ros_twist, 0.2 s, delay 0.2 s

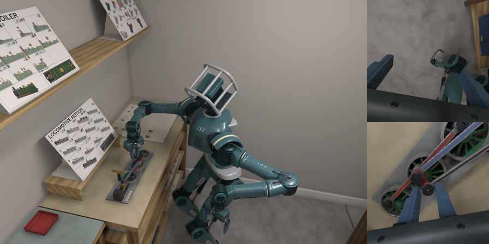R 455 -120 97, 1 0 -100, 93 38 0, 25. L 189 420 33, 0 0 -100, 42 -91 0, 110. Base. Camera 638 1092 1107, -32 -78 -54, -93 36 2

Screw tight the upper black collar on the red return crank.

right_twist: {linear: {x: -0.003, y: 0.001, z: 0.090}, angular: {x: 0.00, y: 0.00, z: 0.00}}
right_gripper: {position: 0.024}
left_twist: {linear: {x: 0.000, y: 0.000, z: 0.000}, angular: {x: 0.00, y: 0.00, z: 0.00}}
left_gripper: {position: 0.110}
cmd_vel: {linear: {x: 0.000, y: 0.000}, angular: {z: 0.00}}
